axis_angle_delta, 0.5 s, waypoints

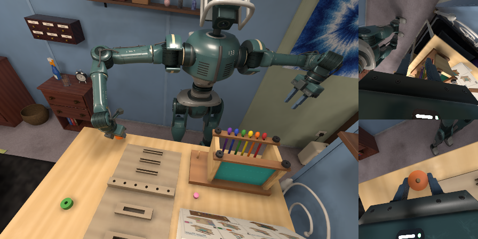R 279 -490 46, -41 13 -90, 35 94 -2, 46. L 334 324 294, 2 -20 -98, 99 11 -1, 39. Base. Camera 869 -304 719, -71 15 -69, 12 99 9

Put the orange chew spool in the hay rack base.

right position: 4.2 10.0 3.9; rotation: -0.10 -0.16 -0.98 30.2; gripper: 3.7
left position: 0.0 0.0 0.0
base: 0.0 0.0 0.0
